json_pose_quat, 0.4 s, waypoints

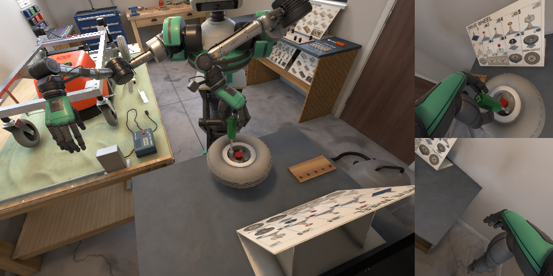R 584 -436 281, 0 0 -100, 89 46 0, 95, tips 15 -8 124, 21 102 126, 4 102 125, -12 103 122, -27 100 104. L 491 61 258, 2 -1 -100, -38 -93 0, 39, tips 15 -20 124, 24 -73 126, 6 -74 125, -10 -40 66, -21 -39 60. Base. Camera 1016 50 690, -72 -11 -69, -8 99 -7
{"right": {"position": [0.584, -0.436, 0.281], "rotation": [0.000, 0.519, 0.855, 0.002], "gripper": 0.095, "thumb": [0.015, -0.008, 0.124], "index": [0.021, 0.102, 0.126], "middle": [0.004, 0.102, 0.125], "ring": [-0.012, 0.103, 0.122], "little": [-0.027, 0.100, 0.104]}, "left": {"position": [0.491, 0.061, 0.258], "rotation": [0.002, 0.981, -0.192, 0.009], "gripper": 0.039, "thumb": [0.015, -0.020, 0.124], "index": [0.024, -0.073, 0.126], "middle": [0.006, -0.074, 0.125], "ring": [-0.010, -0.040, 0.066], "little": [-0.021, -0.039, 0.060]}, "base": [0.000, 0.000, 0.000]}

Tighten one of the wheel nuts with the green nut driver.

{"right": {"thumb": [0.015, -0.009, 0.124], "index": [0.021, 0.102, 0.125], "little": [-0.028, 0.102, 0.104]}, "left": {"position": [0.490, 0.061, 0.256], "rotation": [0.004, 0.977, 0.215, 0.003], "middle": [0.006, -0.073, 0.125], "ring": [-0.010, -0.041, 0.066]}}
